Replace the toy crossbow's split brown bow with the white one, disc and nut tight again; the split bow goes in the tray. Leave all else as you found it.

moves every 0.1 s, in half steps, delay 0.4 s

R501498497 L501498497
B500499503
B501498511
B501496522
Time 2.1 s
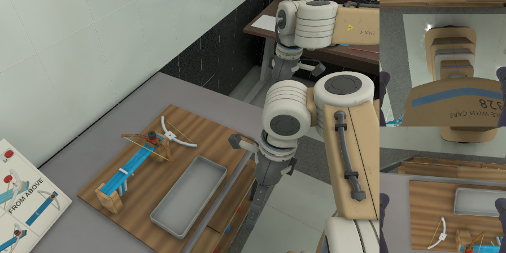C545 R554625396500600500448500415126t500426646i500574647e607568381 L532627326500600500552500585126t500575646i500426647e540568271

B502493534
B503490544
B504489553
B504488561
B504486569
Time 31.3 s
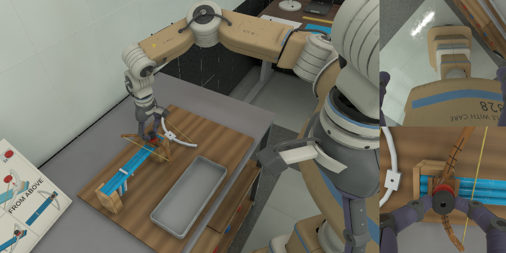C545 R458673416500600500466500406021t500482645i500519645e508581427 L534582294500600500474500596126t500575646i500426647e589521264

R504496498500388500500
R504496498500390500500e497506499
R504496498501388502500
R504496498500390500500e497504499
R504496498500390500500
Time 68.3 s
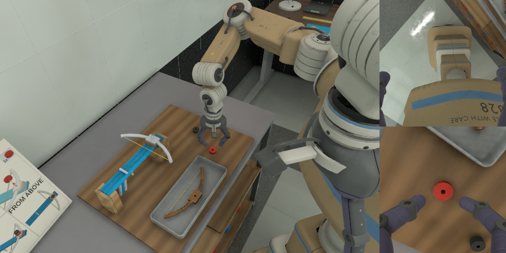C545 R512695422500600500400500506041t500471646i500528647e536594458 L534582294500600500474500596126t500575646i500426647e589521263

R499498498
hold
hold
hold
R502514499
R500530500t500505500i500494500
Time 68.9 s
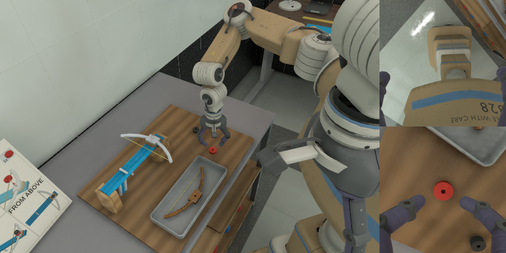C545 R512696422500600500400500506041t500471646i500528647e536594458 L534582294500600500474500596126t500575646i500426647e589521263

R500536500
R502532499t500505500e493520494
R504520498t500505500i500496500
Rt500504499i500494498
Rt500507498i500490497
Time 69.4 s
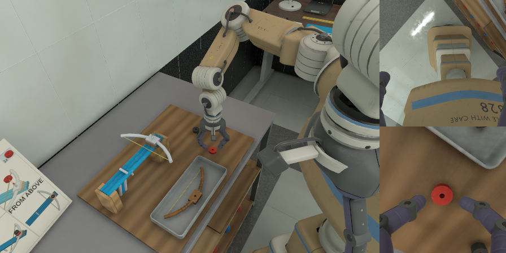C545 R511701422500600500400500506034t500474646i500525647e534596457 L534582294500600500474500596126t500575646i500426647e589521263

Rt500509497i500486496
hold
hold
R502478499i500489497
R500456500
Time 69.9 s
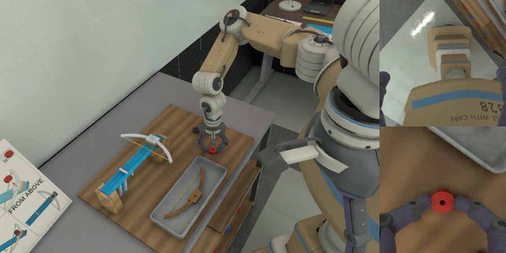C545 R512704422500600500400500506024t500478645i500519646e534598457 L534582294500600500474500596126t500575646i500426647e589521264

R490428498500490500500
R473410494500478500500
R439412492502452499500
R406422489502426499500
R384434486502410499500
R380442486500404500500e427460438
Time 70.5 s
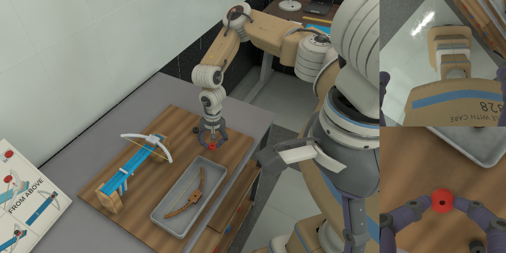C545 R510693422500600499400500502024t500479645i500520646e537594459 L534582295500600500474500596126t500575646i500426647e589521264

R378444486501402502500e424454427
R379444488501404502500e426456417
R382448487501404502500e429464405
R390454488501410502500
R415476490502432504500
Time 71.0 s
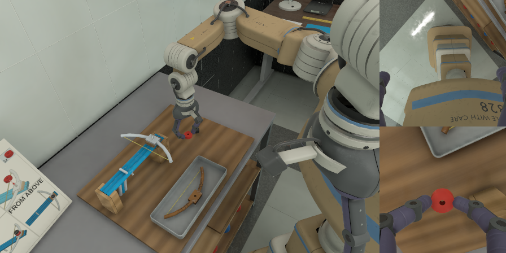C545 R483676420501600499424500435024t500479645i500520646e521586446 L534582294500600500474500596126t500575646i500426647e589521263

R447502493502456504500
R477512497503478503500
hold
hold
hold
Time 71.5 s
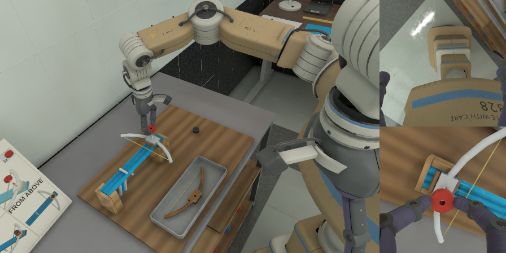C545 R455666417501600499488499401024t500479645i500520646e506581423 L534582294500600500474500596126t500575646i500426647e590521264

hold
hold
R505496498
R508496499
hold
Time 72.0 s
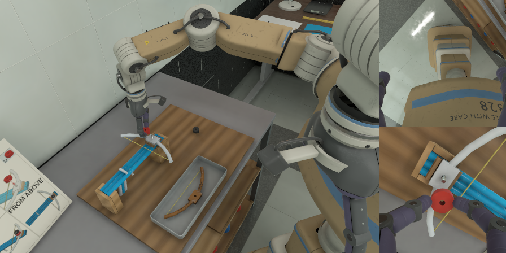C545 R453668417500600500494500400024t500479645i500520646e505582422 L534582295500600500474500596126t500575646i500426647e590521264

hold
hold
R523500497
R537502495
R530504498
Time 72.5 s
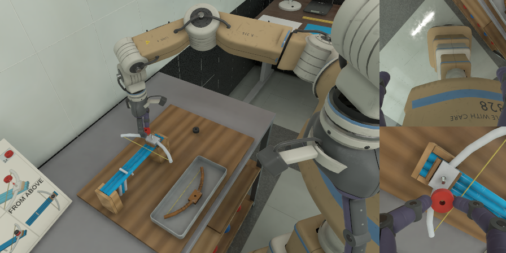C545 R453668417500600500494500400024t500479645i500520646e506581422 L534582295500600500474500596126t500575646i500426647e590521264

R514508498
R505512498
R503512497
R504514498
R504516498
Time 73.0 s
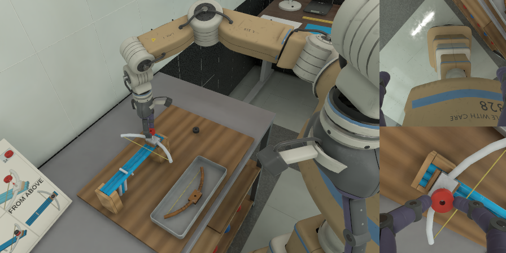C545 R458669417500600500493500400024t500479645i500520646e508582428 L535582295500600500474500596126t500575646i500426647e590521264

R504518498
R504516498
R504508498
hold
hold
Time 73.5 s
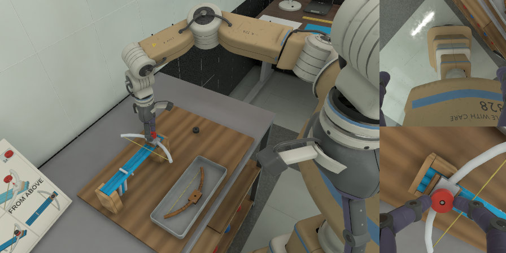C545 R458674416500600500493500400024t500479645i500520646e508584428 L534582295500600500474500596126t500575646i500426647e590521264

Rt500507498
Rt500503499i500494498
Rt500499500i500501500
Rt500498500i500502500
Rt500497500i500504500
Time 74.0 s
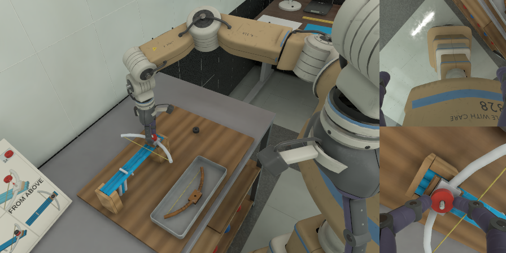C545 R458676416500600500494500400024t500479646i500520646e507585428 L534582294500600500474500596126t500575646i500426647e590521264

Ri500503500
Rt500499500i500502500
R504482498t500496500i500508500
R504460498i500507500
R518466512500480500500
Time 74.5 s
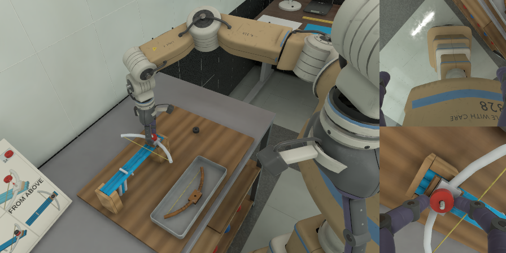C545 R458676416500600500493500400030t500475646i500522646e507585428 L534582294500600500474500596126t500575646i500426647e590521264

R542494531500446500500i500501500
R561518549500420500500
R573528560499404498500
R578530562499398498500
R577530560500398500500e557524564
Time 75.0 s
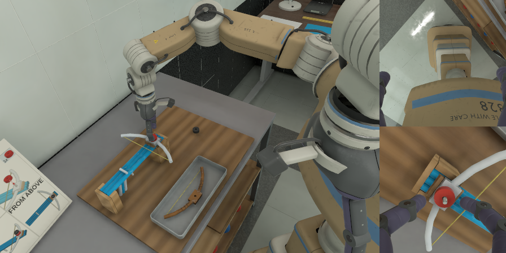C545 R462672419500600500511500401041t500471646i500529646e511582433 L534582294500600500474500596126t500575646i500426647e590521264

R578530562500396500500e564532566
R577530564500396500500e568532559
R576536563500396500500e566530550
R573542560500402500500e563528538
R554546544500426500500e543522523
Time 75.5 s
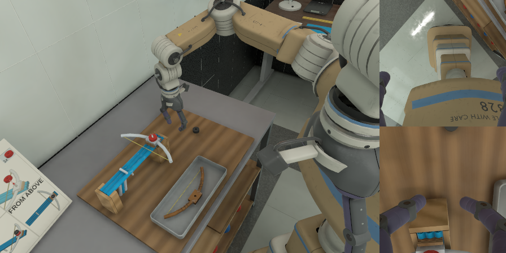C545 R481680436500600500585500448041t500471646i500529646e527587452 L534582295500600500474500596126t500575646i500426647e589521263

R532548523500458500500e514518507
R512534508503484501500 Le495498502
R505514502e496504495
Re499504498
hold
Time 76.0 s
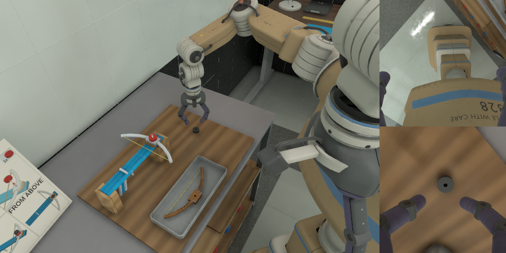C545 R496693449500600499598500518041t500471646i500529646e540593460 L535582295500600500474500596126t500575646i500426647e590522264

hold
hold
hold
R501496497
R499496498
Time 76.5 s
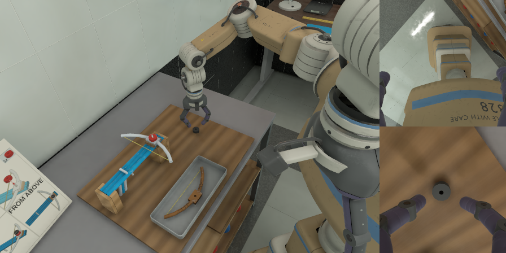C545 R497695449500600500598500520041t500471646i500529646e540594460 L534582295500600500474500596126t500575646i500426647e589521263

R499496498
R501496497
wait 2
R504512498500502500500
R504530498500506500500t500505500i500495500
R504538498t500501500i500498500
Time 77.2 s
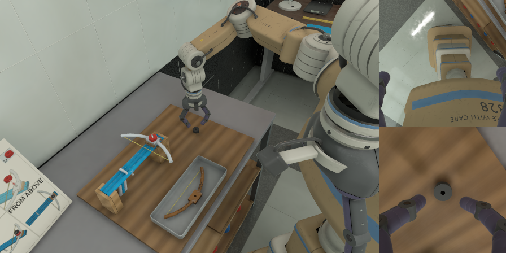C545 R496695449500600500598500520041t500471646i500529646e539594460 L534582294500600500474500596126t500575646i500426647e589521263

R502532499t500508498i500488497
R502518499t500504500i500496500
Ri500497501
Rt500502501i500499502
Rt500500501i500500501
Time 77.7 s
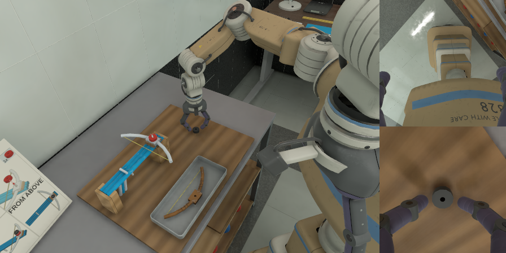C545 R496702449501600500599499517033t500475645i500524646e536596458 L534582294500600500474500596126t500575646i500426647e589521263

Rt500509497i500486495
Rt500517493i500475489
R504494498t500522491i500470486
R504478498
R498458495500494500500
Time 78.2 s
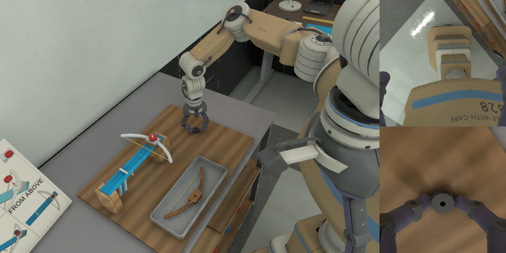C545 R496703449500600500599500517024t500479646i500520646e536596458 L534582294500600500474500596126t500575646i500426647e589521263

R476442476500462500500
R452434451500426500500
R434426435500400500500
R429422429499392498500
R425418426499386498500
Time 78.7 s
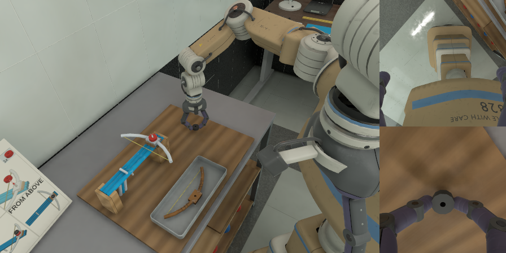C545 R494696447500600500596500527021t500481645i500519645e537594459 L535582295500600500474500596126t500575646i500426647e589521263

R426418428502386499500
R428420431500390500500
R432426432500394500500
R447452445500414500500e454464431
R467484464500444500500
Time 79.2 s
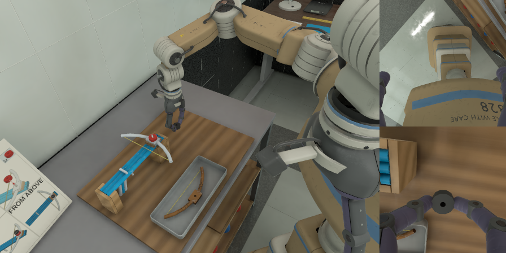C545 R475676430500600500531500595021t500481645i500519645e521586447 L534582294500600500474500596126t500575646i500426647e589521263

R485498485501472502500
R498500495501492502500
hold
R504496498
R501496497
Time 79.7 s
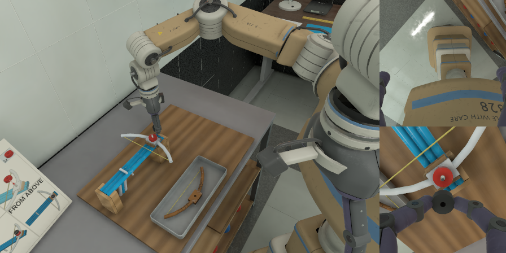C545 R462667418500600500467500594021t500481645i500519645e511579433 L534582294500600500474500596126t500575646i500426647e589521264

R488498492
R475502489
R481506491
R494508496
R504510498
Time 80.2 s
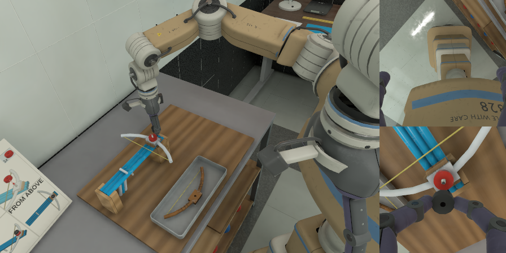C545 R461667417500600500467500594021t500481645i500519645e510579431 L534582294500600500474500596126t500575646i500426647e589521263

R506512499
R504512500
R504512498
hold
hold
